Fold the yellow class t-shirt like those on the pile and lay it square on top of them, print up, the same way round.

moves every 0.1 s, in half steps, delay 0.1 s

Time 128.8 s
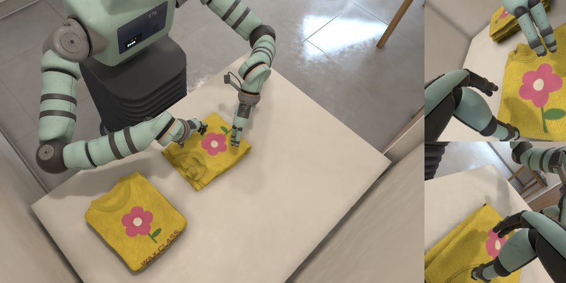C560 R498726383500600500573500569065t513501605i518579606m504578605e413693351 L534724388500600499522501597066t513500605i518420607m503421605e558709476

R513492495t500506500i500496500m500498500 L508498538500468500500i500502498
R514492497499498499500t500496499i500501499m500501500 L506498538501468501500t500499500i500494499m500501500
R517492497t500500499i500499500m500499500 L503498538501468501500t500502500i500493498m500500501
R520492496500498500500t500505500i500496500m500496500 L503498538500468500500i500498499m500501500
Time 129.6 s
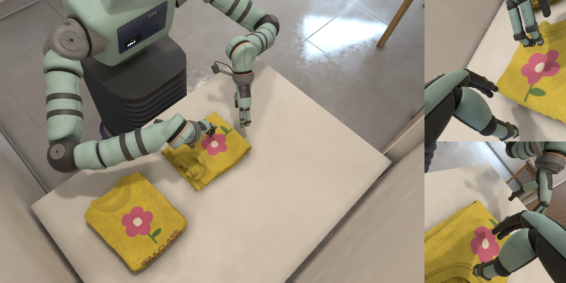C560 R506724380500600500572500570057t513505605i518574606m504574605e420693352 L537724405501600499474501597060t513497605i517422607m503425605e563709488

R528496499t500504500i500498500m500498500 L489498536501468501500i500503499
R530496500t500501500i500499500m500499500 L487496534501468501500t500501500i500502500m500501500
R531494499499498499500t500503500i500498500m500499500 L481496532501466501500t500493500i500501501m500503500
R528496499t500508500i500494500m500497500 L480496528500468500500t500501499i500499499m500501500
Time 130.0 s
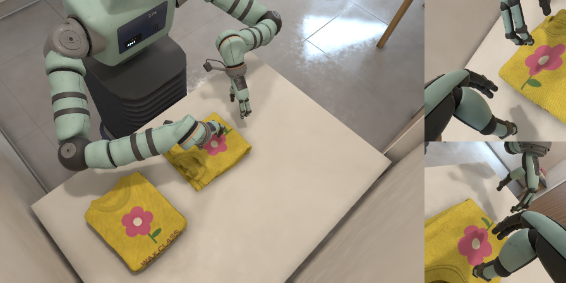C560 R513724380500600500571500570055t513506605i518574606m503574605e427692353 L535724412500600499451501587057t513494605i517422606m503426605e564707490

R518498501t500499500i500499500m500501500 L486498517500482500500i500501499m500499500e502492489
Ri500501500m500501500 Lt500505500i500504499e498504496
L499496501t500503500i500504499
hold
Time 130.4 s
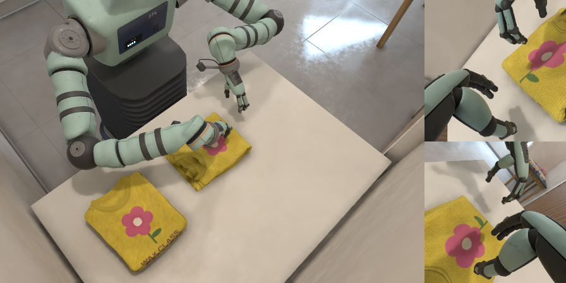C560 R517724380500600500570500571053t513507605i518572606m503573605e431693353 L532724416500600499439501579056t513494604i517423606m503427605e565704488

hold
hold
R497490500 L499492501e503482500
R497474503e502478507 L497476503e509442505
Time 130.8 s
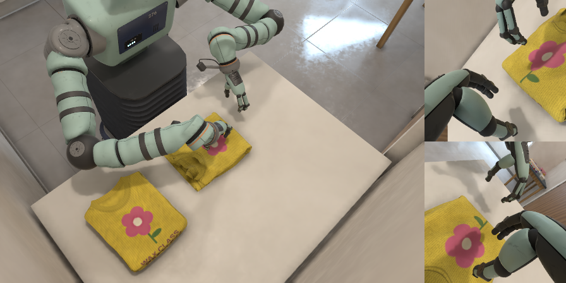C560 R517723380500600500570500571056t513505605i518573606m503574605e431692353 L533724416500600499439501579056t513495605i517426605m503427605e565704488

R497458503499500499500e499456513 L497458503499500499500e509412511
R496446504e499446516 L496446504e502404513
R496442504e502444515 L496442504e499408510
R499452501e503452517 L499450501e496426510
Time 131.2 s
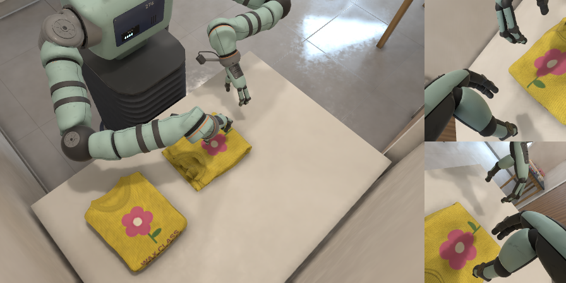C560 R517713380501600499570500571056t513505605i518573606m503574605e430684355 L532714416501600499439502579056t513495604i517426605m503427605e567687490

R500464500e503462517 L501462499e492446512
R500466500e502462518 L500464500e490448510
R500464500e503460517 L499462501e490446510
R499466501e505464518 L499466501500500500500e489450509
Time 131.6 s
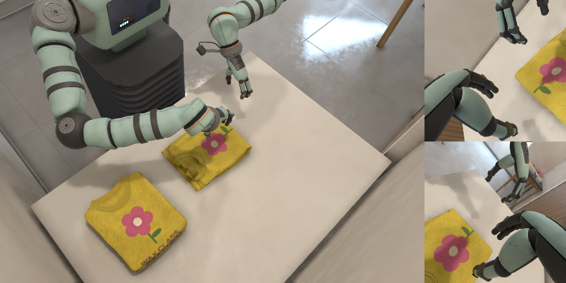C560 R517705380501600499570500571056t513505605i518573606m503574605e430674358 L533705416501600499439501579056t513495605i517426605m503427605e566672492

R499480501e505476518 L499480501501500501500e490462507
R499494501500500500500 Le494480503
R499502499 L500500500
hold
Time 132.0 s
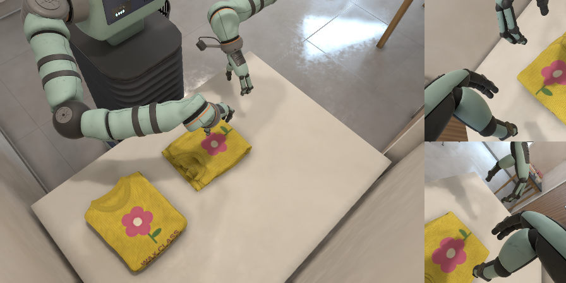C560 R517702380500600500570500571056t513505605i518573606m503574605e430668362 L532702416500600500439500579056t513495604i517426605m503427605e564663494

R500494500
hold
B501500496
B504499484
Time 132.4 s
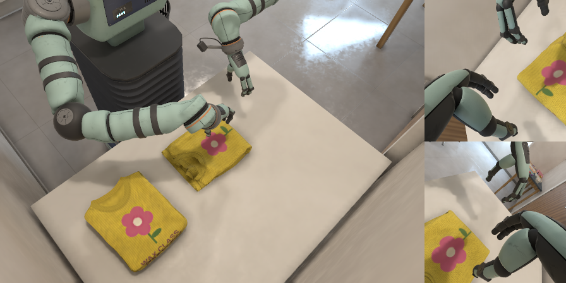C560 R517702379500600499570500571056t513505605i518573606m503574605e430668361 L533703416500600500439500579056t512495604i517426605m503427605e565663494

L497498500 B508497467
B512496453
L497498494 B514496445
B514496447
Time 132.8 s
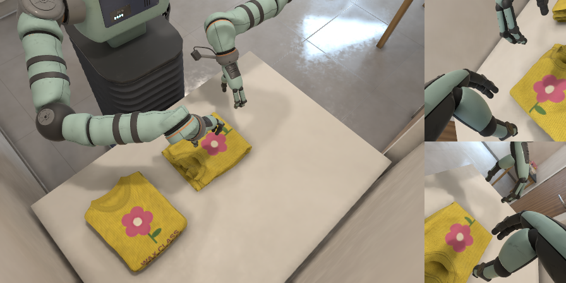C560 R507702367500600499578500563056t513505605i518573606m503574605e421668360 L526703402500600499448500586056t512495604i517426605m503427605e566664479

R497496503500500500500 B511497457
B507498474
hold
hold
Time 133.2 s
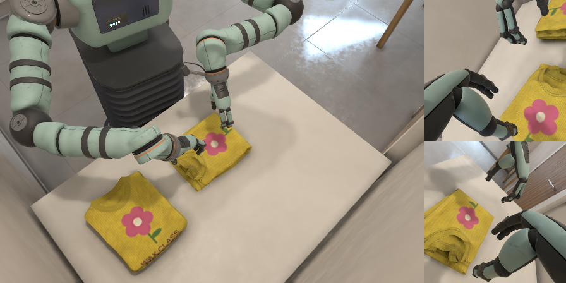C560 R495703356500600500584500554056t513505605i518573606m503574605e407668358 L518703388500600500458500591056t513495604i517426605m503427605e567663458

R500494506
hold
hold
hold
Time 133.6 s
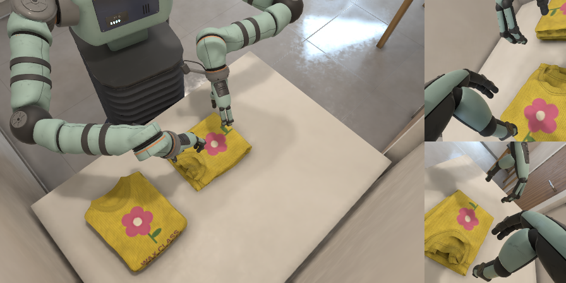C560 R496702357500600499584500554056t513505605i518573606m503574605e407668358 L519702389500600499458500591056t512495604i517426605m503427605e567663458

hold
hold
R519512509500498500500 L483510509500492500500t500498500i500502500m500501500
R540528516t500501500m500499500 L468526511500486500500t500495500i500504500m500502500
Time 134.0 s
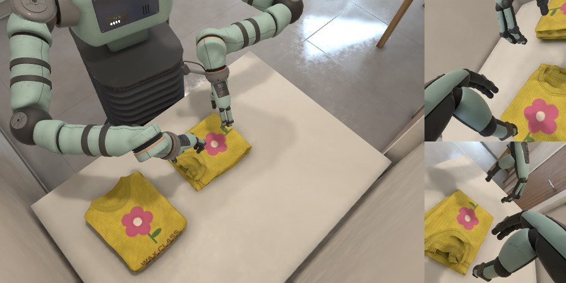C560 R496702357500600499584500554056t513505605i518573606m503574605e407668358 L518703389500600500457500590056t512495604i517426605m503427605e567663458

R547532517500496500500t500503500i500498500 L465532511500484500500t500498500i500503500
R544532517t500501500i500499500 L466532510500482500500t500495500i500504500m500502500
R539532517499496499500t500502500i500498500m500499500 L468532511500482500500t501487499i500509500m500505500
R535532519499496499500t500507500i500495500m500496500 L472532509500484500500t500497500i500503500m500504500
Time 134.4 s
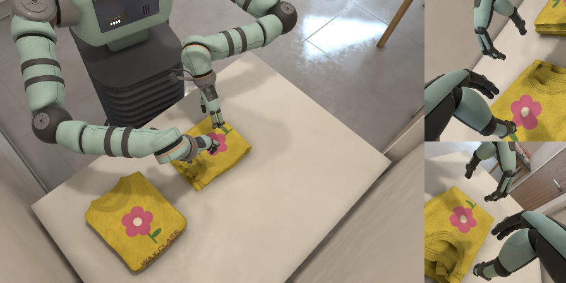C560 R506710360500600500583500556054t513507605i518572606m503573605e417672361 L511711391500600500446500584048t513491605i517431605m504429605e563667452

R530532520500496500500t500501500i500499500m500499500 L476532508500484500500t500495500i500504500
R528532520t500506500i500496500m500497500 L482532505500484500500t500504500i500498500
R525534520499498499500t500497500i500502500m500501500 L487532502500486500500t500503500m500501500
R522534520 L490534502500488500500t500503500
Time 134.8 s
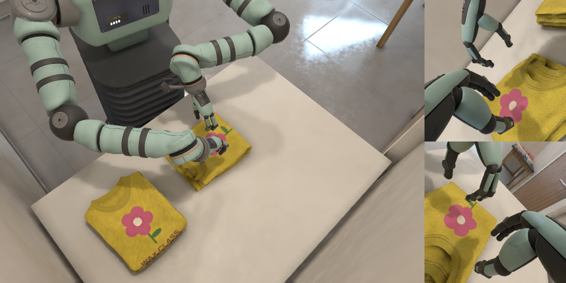C560 R513718364500600500581500559046t513511605i518569606m503571605e425675365 L507718392500600500436500577040t513486604i517434605m504432605e558672447

R518534519499498499500m500501500 L492534503500490500500t500501500
R516532518 L493534502500490500500m500501500
R516532518500498500500 L493532502500490500500
R516534518500498500500 L493534502500490500500t500499500
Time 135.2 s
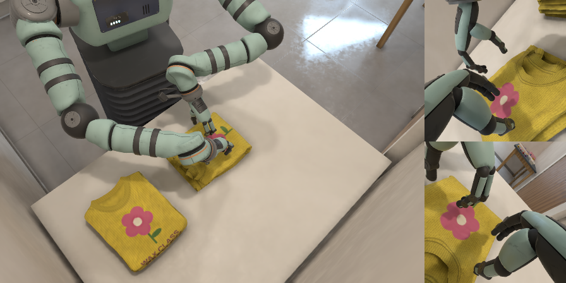C560 R518727368500600500580500560051t513508605i518571606m503571605e429679369 L505727392500600500430500571042t513488604i517433605m504433605e554677445

R515536516 L494536500500490500500i500501500
R513534515499498499500t500501500i500499500m500499500 L494534500500490500500i501500500
R510534515t500503500i500498500 L497536503500490500500t500495500i500503500m500502500
R508532512500498500500t500501500i500499500 L497532503499492499500t500499500i500501500m500501500
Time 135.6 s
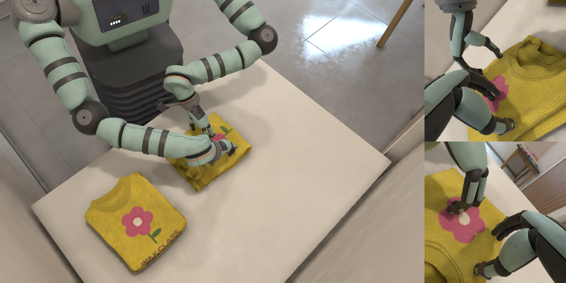C560 R521735371500600500579500561051t513508605i518571606m503571605e434683373 L505735392500600500424500565041t513487604i518434605m504433605e551682445

R504518507t500503500i500498500m500498500 L497518503
Rt500499500i500501500m501500500 L499504501500498500500
Rm500501500
Rm500501500 Lt500501500
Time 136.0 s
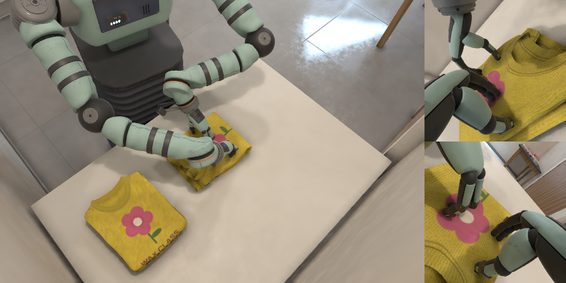C560 R522739372500600500579500562048t513509605i518570606m504570605e437684376 L504739392500600500422500563039t513486604i518435605m504434605e549685445

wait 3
R497498503
L499498501
hold
R499498501
L499500501
R499498501
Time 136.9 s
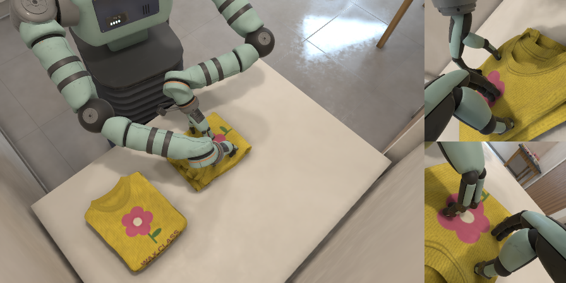C560 R522739372500600500579500562050t513508605i518571606m504571605e437685376 L504739392500600500422500563039t513487604i518435605m504434605e549685445

hold
hold
R497498503
hold
L499498501
R499498501
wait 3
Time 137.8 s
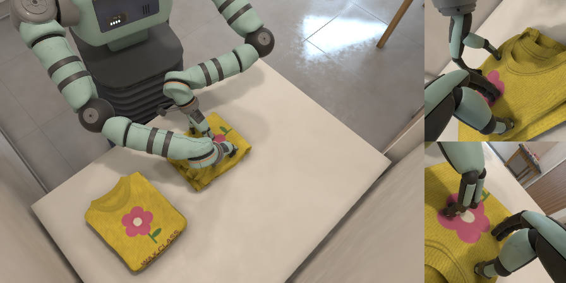C560 R522740372500600500579500562050t513508605i518571606m504571605e437685376 L504740392500600500422500563039t513487604i518435605m504435605e549686445

R496498499500506500500 L500498503500506500500
R493498496500516500500 L503500506500514500500t500501500
R488498495500520500500 L504498507499520501500
R488498495499522499500t500500499 L507498507499522501500
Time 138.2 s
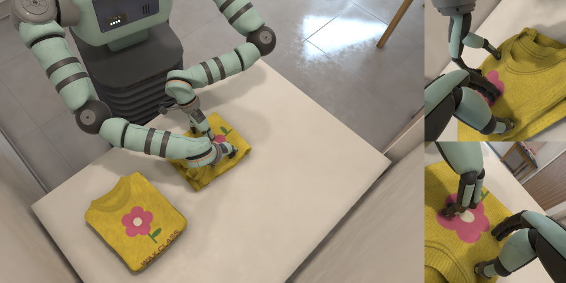C560 R522740371500600500583500555050t513508605i518571606m504571605e435685376 L505740393500600500427500568040t513487604i518435605m504435605e550685446

R488500495499522499500 L507498507500522500500
R488500495501522499500t500499499 L506500505500522500500m499499500
R488500495501522499500t500499500 L507500504500522500500
R488500495500522500500 L509500505500522500500t499500500
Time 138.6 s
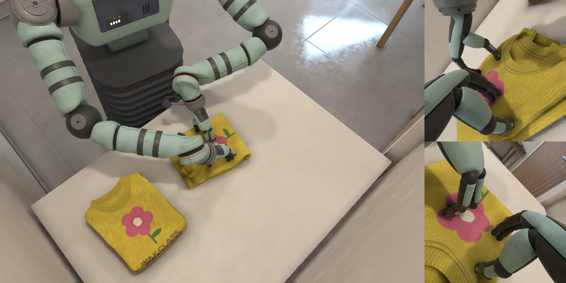C560 R520740370501600500591499541050t513508604i518571606m504571605e429687373 L507740393500600500440500580040t513487604i518435605m503434605e555683450

R487500496500522500500 L509500505500522500500
R487500496500522500500 L507500504500522500500
R489500498500522500500i500499499 L507500504500522500500
R489500498500522500500 L507500504500522500500m501500500
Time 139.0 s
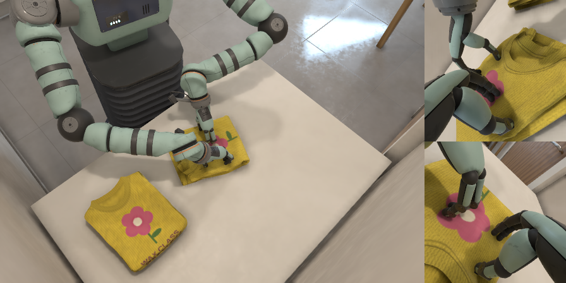C560 R517741369501600500597499525050t513508604i518571606m504571605e424688371 L509741394500600500454500589040t512487604i517435605m503434605e559680454

R491500497500516500500m500499500 L506500503500516500500
hold
R497498500
Ri500500501
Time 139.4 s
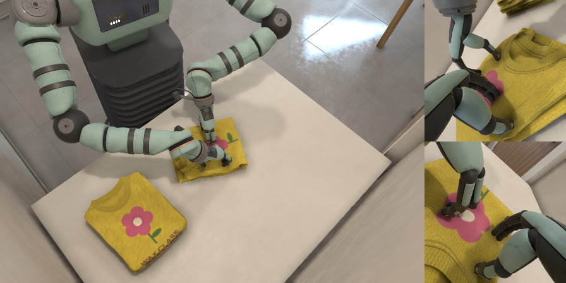C560 R516741368501600500599499516050t513508604i518570605m504571605e421689370 L510741394500600499463500593040t512487604i518435605m504434605e562677456

hold
Li501499501
Lt500500501
R496498502500506503500 L501498501500504500500m500499501
R492500500500514503500t500499501 L506500503501514499500
R489500498500520500500 L509500503503520500500
